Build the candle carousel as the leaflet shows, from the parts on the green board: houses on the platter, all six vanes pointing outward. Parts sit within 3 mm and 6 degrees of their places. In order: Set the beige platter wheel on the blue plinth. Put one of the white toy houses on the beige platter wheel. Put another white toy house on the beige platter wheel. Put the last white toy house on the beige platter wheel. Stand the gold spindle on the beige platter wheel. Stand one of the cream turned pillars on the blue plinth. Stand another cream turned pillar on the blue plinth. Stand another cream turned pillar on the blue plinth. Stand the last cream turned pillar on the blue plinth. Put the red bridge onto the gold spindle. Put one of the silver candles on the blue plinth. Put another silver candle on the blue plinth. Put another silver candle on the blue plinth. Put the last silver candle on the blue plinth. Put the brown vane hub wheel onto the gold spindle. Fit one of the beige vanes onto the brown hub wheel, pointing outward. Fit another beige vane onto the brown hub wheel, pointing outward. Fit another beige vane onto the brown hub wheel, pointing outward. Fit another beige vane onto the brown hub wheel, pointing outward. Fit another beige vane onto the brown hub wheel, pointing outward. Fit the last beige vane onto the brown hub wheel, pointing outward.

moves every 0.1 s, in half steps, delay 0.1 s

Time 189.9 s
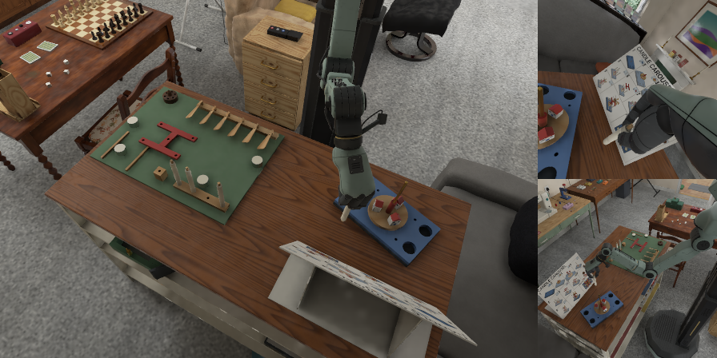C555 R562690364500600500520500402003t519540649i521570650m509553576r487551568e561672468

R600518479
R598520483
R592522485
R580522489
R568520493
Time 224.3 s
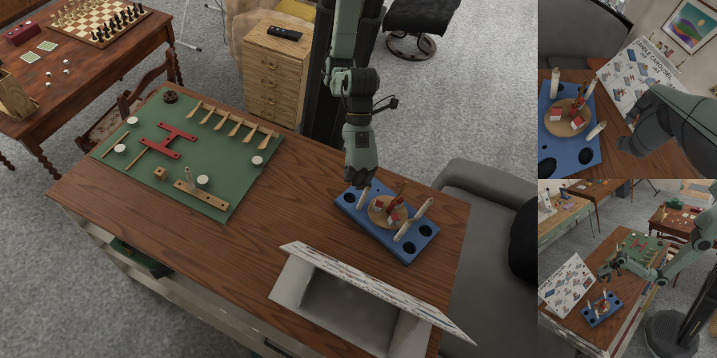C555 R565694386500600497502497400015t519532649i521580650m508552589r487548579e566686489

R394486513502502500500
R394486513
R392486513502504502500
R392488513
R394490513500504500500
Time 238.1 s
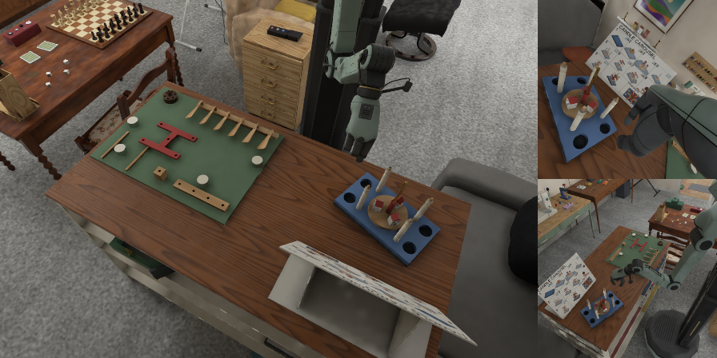C555 R571695410500600495470496405012t519534649i521579650m508553590r487548580e570693510

R498500500
hold
hold
Rt500495501i500507502m500500505
Rt500481503i501519503m498506526
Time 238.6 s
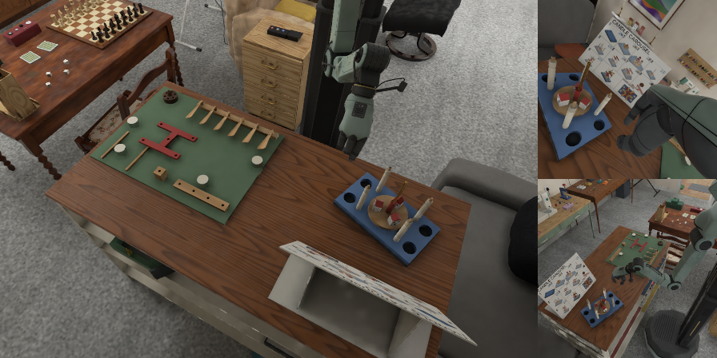C555 R569696411499600495468495405012t519534649i521579650m508553590r487548580e570693511

Rt500466502i504534502m498533551
Rt501462499i508536498m500560552
Rt501471496m503559531
R500500500t500484496i505512497m501541509
Ri503505498m501520500
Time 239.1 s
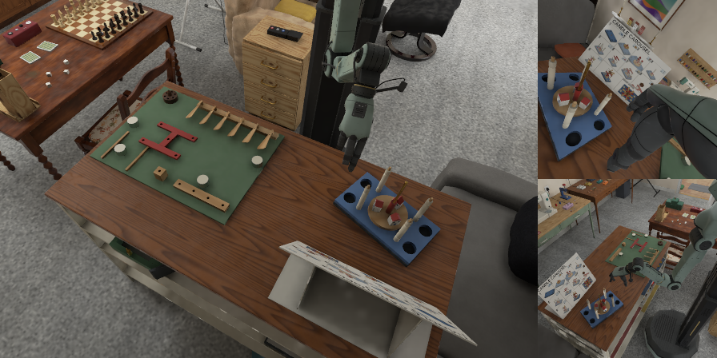C555 R569696411499600495468495405100t520494649i528620651m507606650r487548580e570693511

hold
hold
hold
hold
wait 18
R486492504500502500500t500508501i500500499m500497500
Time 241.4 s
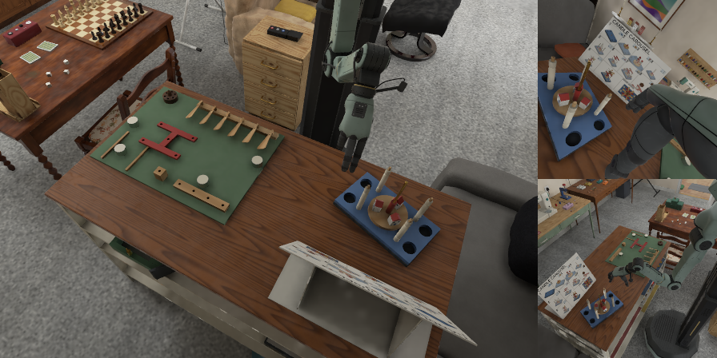C555 R569696411499600495468495405115t519487647i530620651m508625650r487548580e570693511

R468482510500504500500t500512501i500497499m500493500
R444478517502510500500t500514501i501494499m500490500
R422480523502516500500t500512500i501494498m500489500
R408484527500524500500t500511500i500493499m500489500
R402490529500530500500t500511500i500492500m500489500
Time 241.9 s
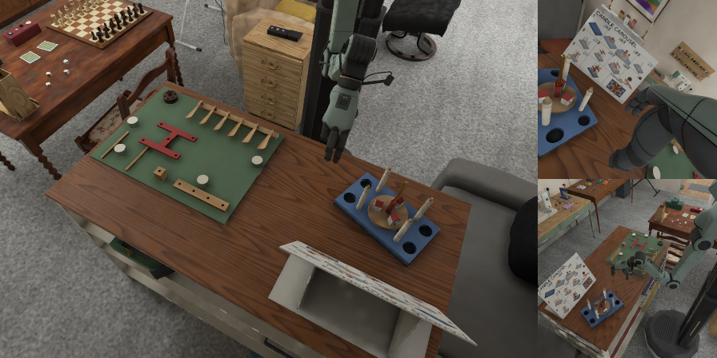C555 R555691415499600496459496409090t520504648i531612650m508613650r487548580e568693510

R398494529502534500500t500511500i500490500m500490500
R398498529502534502500t500511500i500489500m500490500
R398504529502534502500t500511500i500489500m500489500
R400508529502534502500t500509500i500489500m500489500
R398512529502536502500t500508500i500489500m500489500
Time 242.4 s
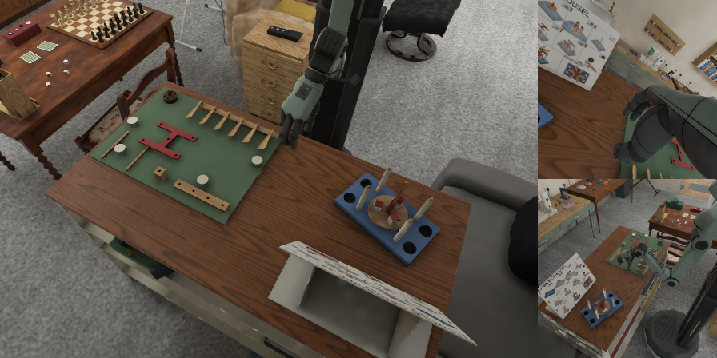C555 R527690423499600497433497426057t519521649i531596650m508596650r487548580e563693510

R400516529502536500500t500497500i500498500m500497500
R400518527502536502500t500502500i500498500m500498500r500500499
R400520527502536502500t500499500i500499500m500499500r500501500
R400524529500536502500t500504500i500495500m500495500
R402528529500536502500t500499500i500499500m500499500r500500501
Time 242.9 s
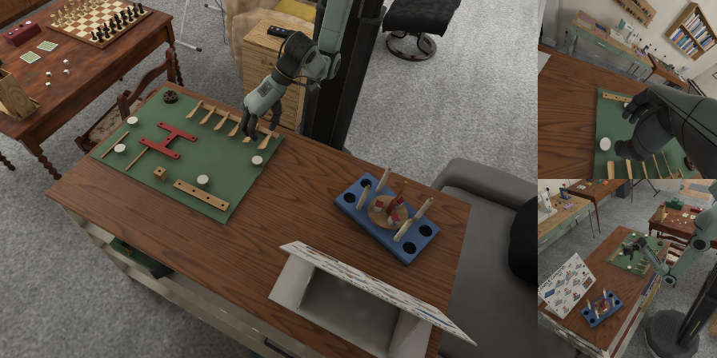C555 R502694430499600499414498449047t519524649i531589650m508590650r487548579e557692509

R402530527500536502500t500504500i500498500m500498500r500500499
R402530529502536502500t500501500m500499500r500499500
R404532529502536502500t500501500i500499500m500499500
R404534529500538502500t500504499i500497499m500497499r500500499
R404536529500538502500t500501500i500499500m500499500r500500501
